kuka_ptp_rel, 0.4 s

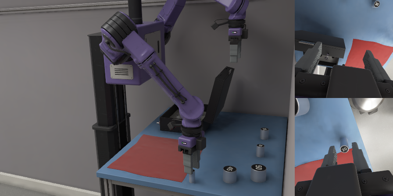R joints 134 56 2 109 92 44 -148, 409 -411 57, 0 0 -100, -26 -97 0, 36. L joints 150 -8 34 83 12 -81 60, 492 2 364, 0 0 -100, 0 -100 0, 94. Torso joints 816. Base. Camera 667 -1396 608, -37 89 -28, 93 37 -5

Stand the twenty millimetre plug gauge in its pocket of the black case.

R: PTP_REL {A1 -2.35, A2 -0.05, A3 1.05, A4 -0.87, A5 -0.43, A6 -1.05, A7 0.81}
L: PTP_REL {A1 0.05, A2 0.02, A3 0.01, A4 0.08, A5 -0.01, A6 0.04, A7 -0.01}
